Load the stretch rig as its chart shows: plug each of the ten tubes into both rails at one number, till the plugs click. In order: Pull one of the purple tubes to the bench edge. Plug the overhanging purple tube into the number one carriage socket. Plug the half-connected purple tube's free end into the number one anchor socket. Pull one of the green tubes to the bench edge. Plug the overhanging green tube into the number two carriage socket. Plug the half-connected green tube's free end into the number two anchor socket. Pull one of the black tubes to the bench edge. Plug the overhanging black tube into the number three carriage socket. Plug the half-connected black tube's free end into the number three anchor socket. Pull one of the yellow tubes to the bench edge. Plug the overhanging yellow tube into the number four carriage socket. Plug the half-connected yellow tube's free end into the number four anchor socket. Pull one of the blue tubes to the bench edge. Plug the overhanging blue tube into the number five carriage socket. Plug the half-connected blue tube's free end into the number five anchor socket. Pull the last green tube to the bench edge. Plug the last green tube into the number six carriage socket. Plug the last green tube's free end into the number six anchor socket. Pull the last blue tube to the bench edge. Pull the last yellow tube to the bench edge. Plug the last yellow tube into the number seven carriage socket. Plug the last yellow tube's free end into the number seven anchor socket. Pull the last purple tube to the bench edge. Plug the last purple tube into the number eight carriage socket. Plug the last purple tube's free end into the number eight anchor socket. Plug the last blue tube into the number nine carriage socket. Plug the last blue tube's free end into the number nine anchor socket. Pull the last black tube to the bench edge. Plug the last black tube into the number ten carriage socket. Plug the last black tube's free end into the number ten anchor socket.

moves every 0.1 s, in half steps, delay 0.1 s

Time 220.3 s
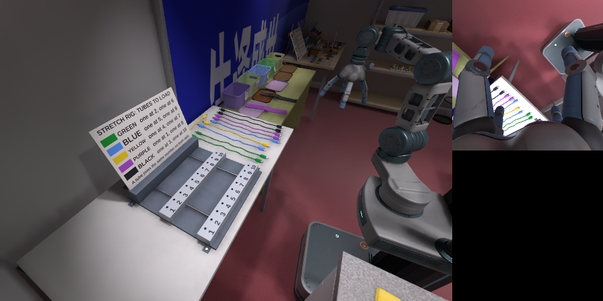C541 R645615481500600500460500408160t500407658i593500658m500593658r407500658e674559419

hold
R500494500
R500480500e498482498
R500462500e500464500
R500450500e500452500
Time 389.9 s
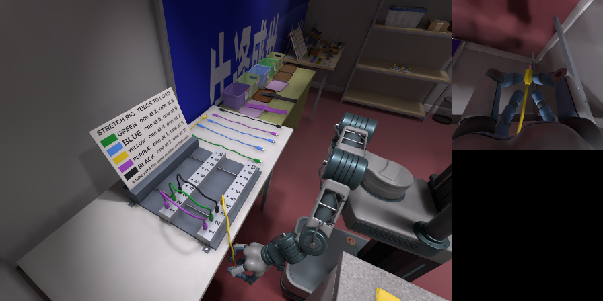C541 R515711326439579508436456437033t500474658i526500657m500526657r474500657e588607354

Rt500505500i496500500m500496500r505500500
Rt500505500i496500500m500496500r505500500
Rt500505500i496500500m500496500r505500500
Rt500505500i496500500m500496500r505500500
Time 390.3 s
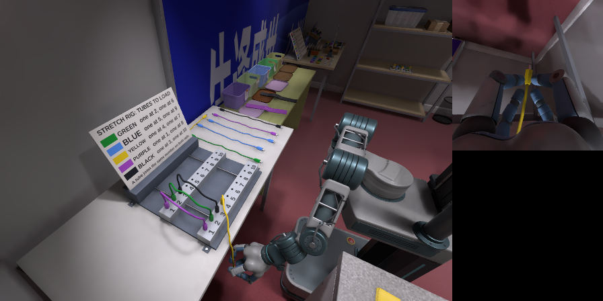C541 R515711326439579508436456437023t500480658i522500657m500522657r479500657e588607354

Rt500506500i496500500m500496500r505500500
Rt500506500i496500500m500496500r505500500
Rt500506500i496500500m500496500r505500500
Rt500506500i495500500m500496500r505500500
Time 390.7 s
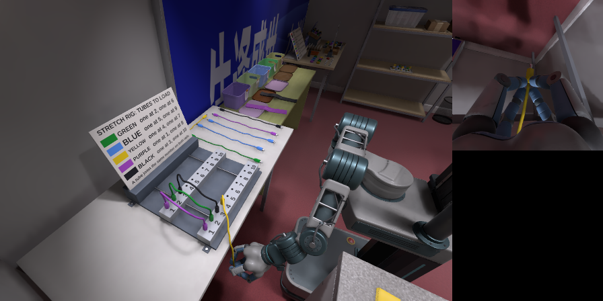C541 R515711326439579508436456437009t500488658i517500657m500516657r485500657e588607354

Rt500506500i495500500m500496500r505500500
Rt500507499i495500500m500495500r506500499
Rt500508499i494500500m500494500r507500499
Ri494500499m500493499r508500498
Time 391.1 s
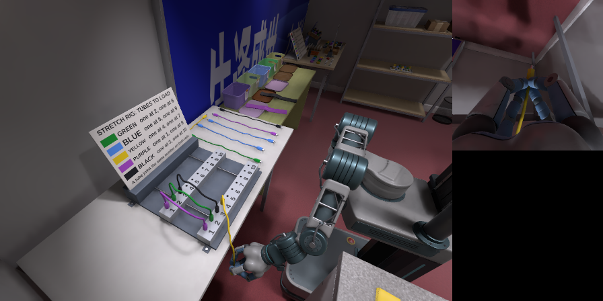C541 R515711326439579508436456437005t500491660i513500658m500515659r487500659e588607354

Ri492500499m500497498r509500498
Ri491500498r511500497
Ri490500498r506500497
Rt500508496i493500497m500494497r508500496
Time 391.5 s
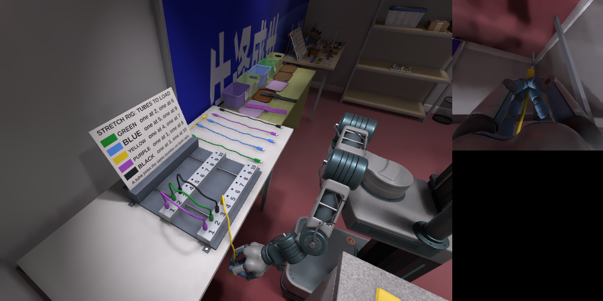C541 R515711326439579508436456437005t500491661i512500660m500516659r488500661e588607354

Rt500515492i483500490m500483492r519500490
Rt500522486i472500481m500472484r530500481
Rt500527482i465500475m500466478r537500475
Rr536500474
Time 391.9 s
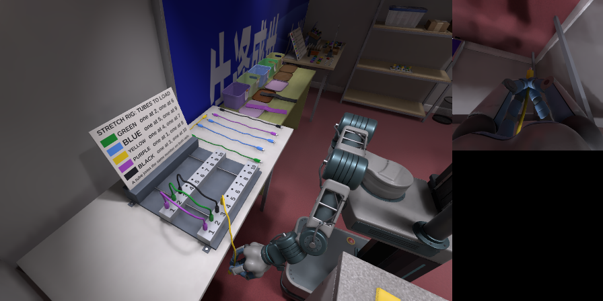C541 R515711326439579508436456437004t500492661i511500660m500515659r489500660e588607354

hold
hold
R508492500
R520480500
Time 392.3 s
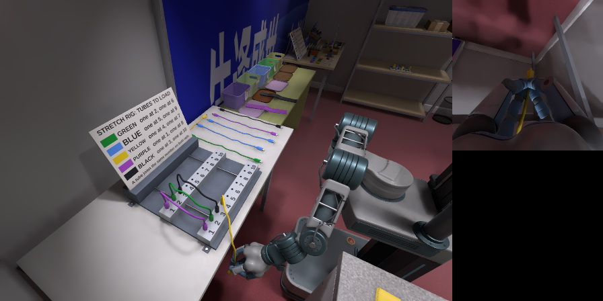C541 R515711327439579508436456437003t500492661i510500659m500514659r489500660e589607354

R536462499
R548446501
R554432509500498498500
R554420521502492496500
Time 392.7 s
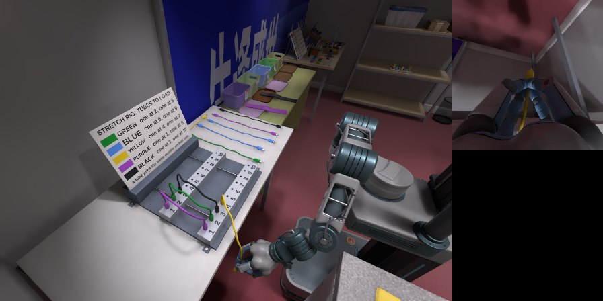C541 R523702326439579507436456437003t500492661i510500659m500514659r489500660e596596356

R549406541502484494500
R543394559502478492500e539380581
R537386575502474490500e536370599
R533382583502470490500e542378615
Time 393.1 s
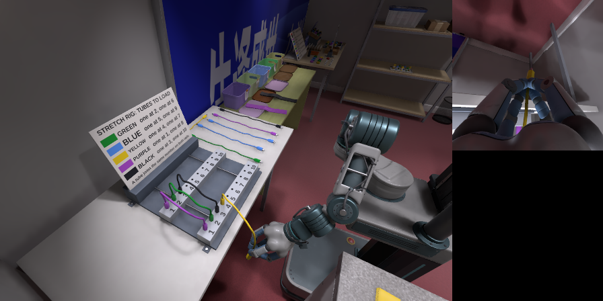C541 R533681335441581500443459429003t500492660i510500659m500514659r489500660e605573372

R524384588502472492500
R510390588500474492500
R484400586500478494500
R455412585500484496500
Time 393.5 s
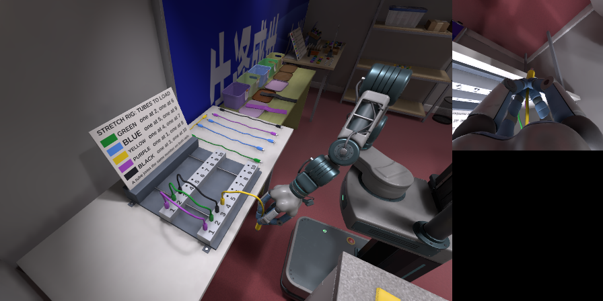C541 R537661351446584490454461420003t500492660i510500659m500514659r489500660e613558390

R425426581500490498500
R401438578500494498500
R385452574
R379466568
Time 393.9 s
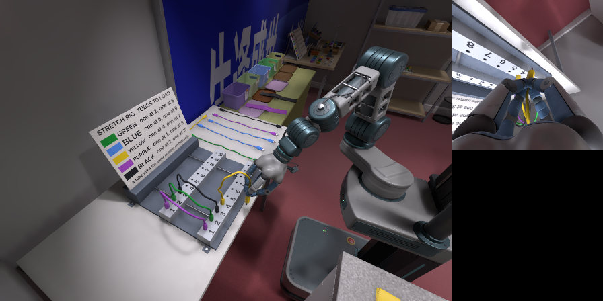C541 R524645367449585486461462416003t500492660i510500659m500514659r489500660e613554404

R379482558e418534509
R379494550500500500500e414544507
R379506544500500498500
R379516538500502498500
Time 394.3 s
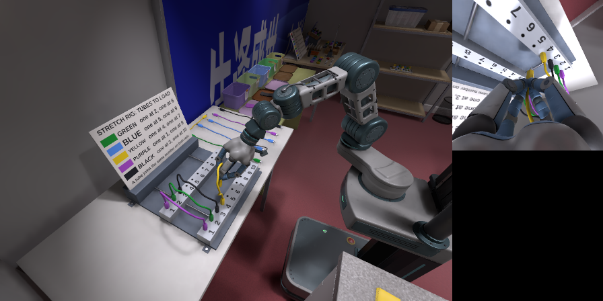C541 R499640380450585486461463416003t500492660i510500659m500514659r489500660e597560406

R383522534502502498500
R393526530
R426534521
R464542511500500502500
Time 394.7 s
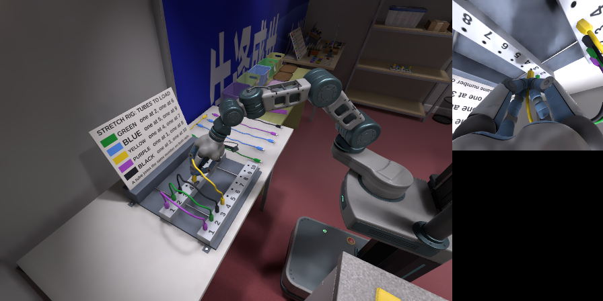C541 R473645388452587487459465416003t500492660i510500659m500514659r489500660e572575406

R490528502
hold
hold
hold
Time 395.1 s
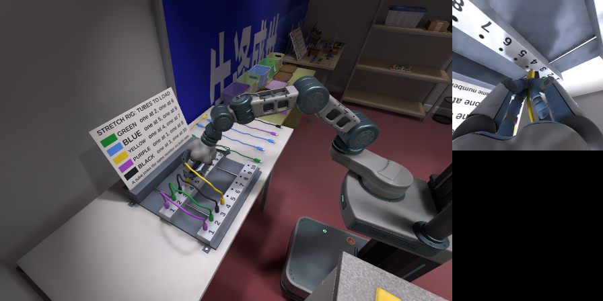C541 R470650389452587487460465416003t500492660i510500659m500514659r489500660e571577406

R500500500
hold
R498502502
R496506512
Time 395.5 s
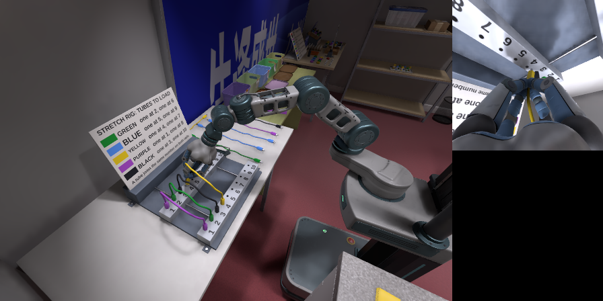C541 R470650389452587487460465416003t500492660i510500659m500514659r489500660e571577406

R492512518
R490514514
R490514502
R492510494
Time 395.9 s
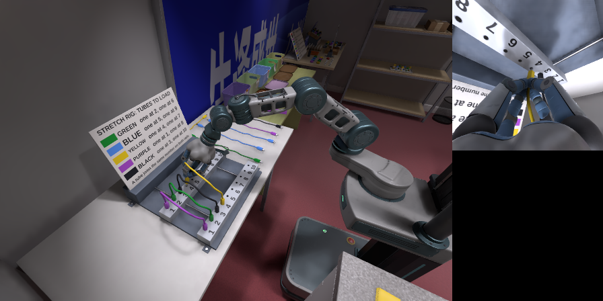C541 R468653392452587487460465416003t500492660i510500659m500514659r489500660e569579407

R494510490
R498512486
R500516484
R500524488
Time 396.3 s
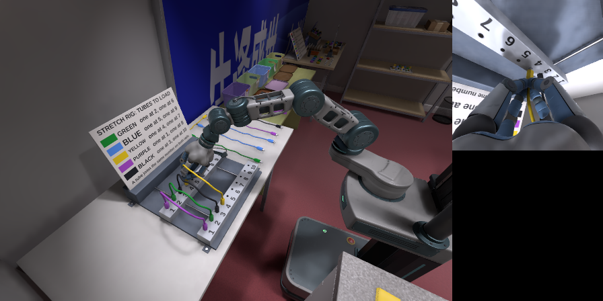C541 R467654390451586487460464416003t500492660i510500659m500514659r489500660e568579406

R500532494
R502538498
R502542500t500526483i468500477m500468479r534500476
R502538498t500522487i474500483m500473484r529500482
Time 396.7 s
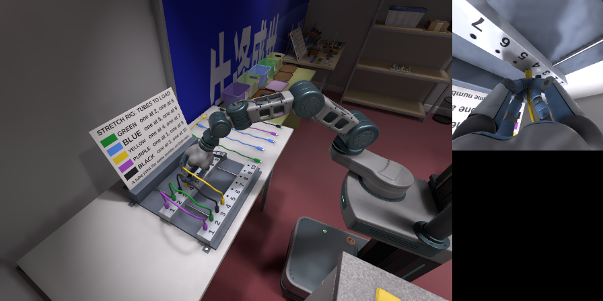C541 R467656389450586487460464416003t500492660i510500659m500514659r489500660e568580405

Rt500518490i479500488m500479489r523500487
Rt500514493i485500492m500485493r517500491
Rt500512494i488500494m500487494r514500493
hold
R500522496
R502510496m500487494e498512500
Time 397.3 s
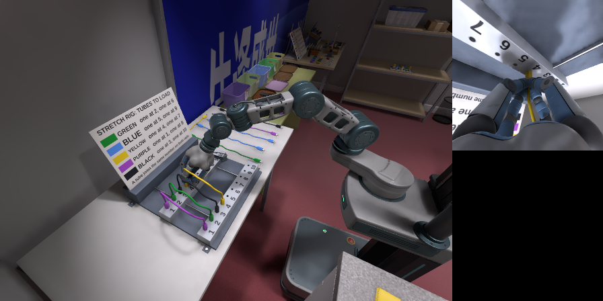C541 R467657389450585487460463416004t500492661i511500660m500515659r488500660e568581405

R502500496e500506500
R502492498
R500492496i486500493m500486494r516500492
Rt500514493i485500492m500485493r517500491
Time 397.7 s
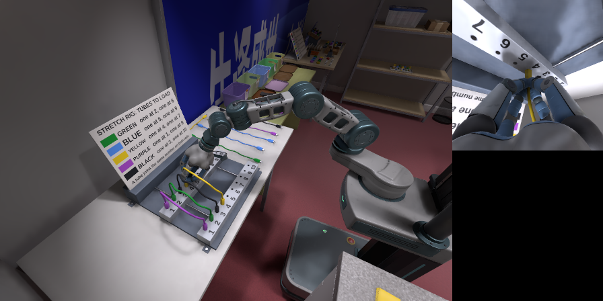C541 R467656389451586487460464416004t500492661i511500660m500515659r488500660e568581405

Rt500515492i484500491m500484492r518500490
Ri482500490m500483491r520500489
Rt500516491i481500489m500481490r521500488
Ri482500490m500482491r520500489
Rt500505495i492500494m500491494r510500493
Rt500491497i507500497m500504497r494500496
Rt500484498i515500498m500511498r486500497
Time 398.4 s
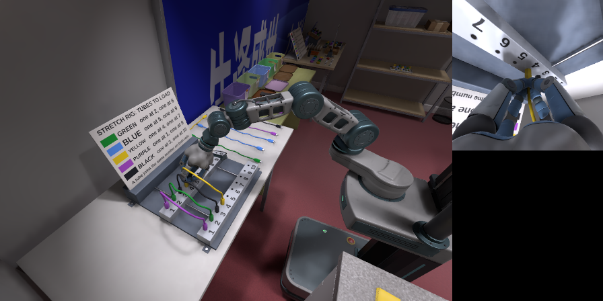C541 R467656389452587487460465416004t500491660i511500659m500515659r488500660e568581405

Rt500485500i515500499m500512499r485500498
Rt500489499i510500500m500511500
Rt500496499m500508500r495500500
Rr499500500
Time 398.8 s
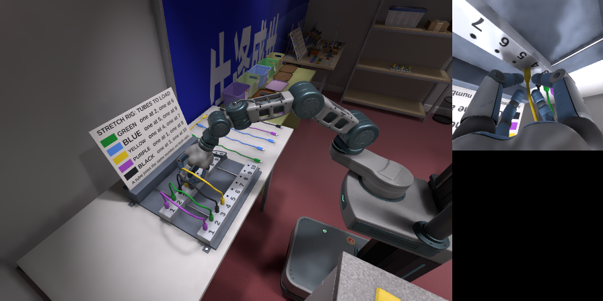C541 R467655388452587487460465416031t500475658i525500657m500526657r475500657e568581405

hold
hold
R502498502m500500501
R506494504m500499501
R510488508
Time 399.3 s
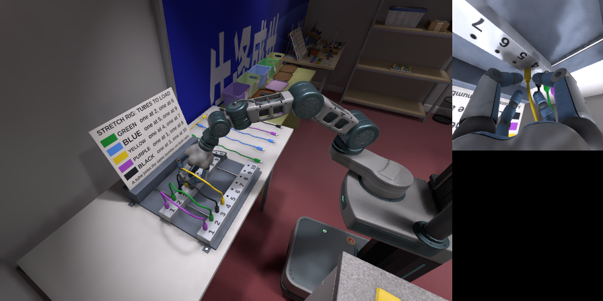C541 R467655389452587487460465416037t500474657i526500657m500530657r473500657e568581405

R516478514m500498500
R524470518m500498500
R534462521
R544456521498498502500m500498500
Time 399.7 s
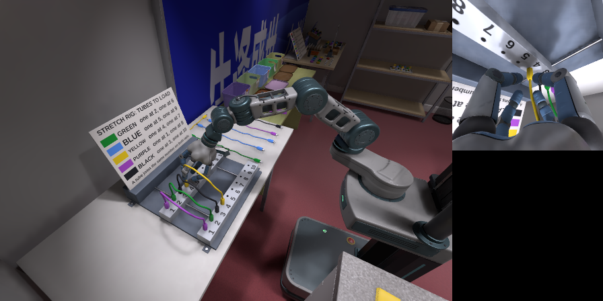C541 R470652391452587487460465416035t500474657i526500657m500528658r473500657e571577407

R562448519498496504500
R582442513496494506500m500499500
R600434510496494508500
R606434508496492508500
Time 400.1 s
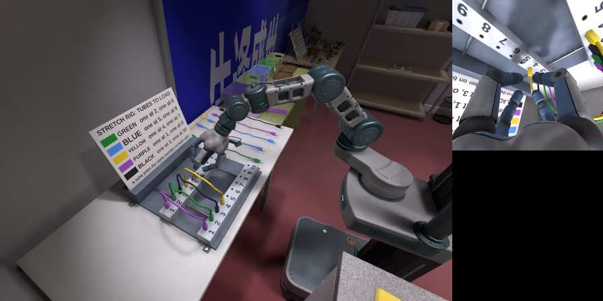C541 R483641395449585485463462415033t500474657i526500657m500526658r473500657e585567412

R604436506496492508500
R590444504496492506500
R566460505498494504500
R540478503498496502500
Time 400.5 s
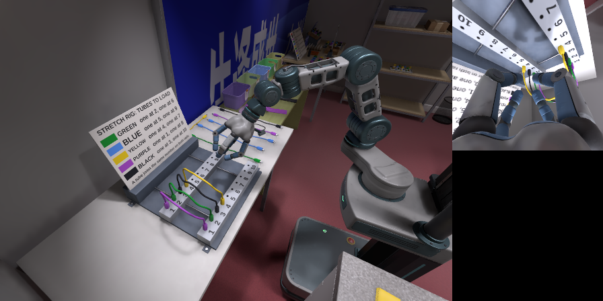C541 R504628396444580480470458414033t500474657i526500657m500526658r473500657e609556417

R518492500
hold
hold
hold
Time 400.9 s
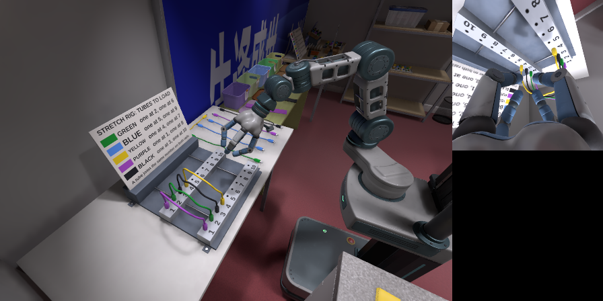C541 R509625396443579478472457414033t500474657i526500657m500526658r473500657e615554418

hold
Rt500498501i502500501m500502500r498500501
Rt500487504i516500504m500513504r482500505
Rt500467506i548500506m500536506r456500506
Rt500450502i575500494m500553502r426500494
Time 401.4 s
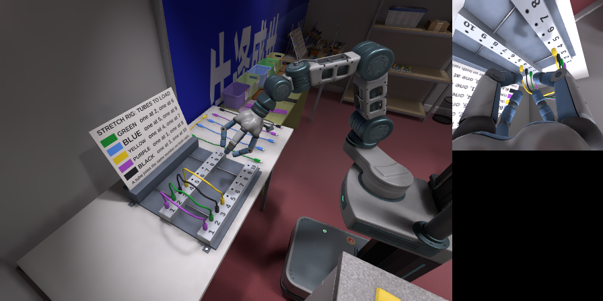C541 R509625396444580478472457414048t500466660i534500660m500533660r464500660e614554418

Rt500451497i579500478m500554496r422500478
Rt500466494
Rt500483496
Rt500493498i510500491r489500491
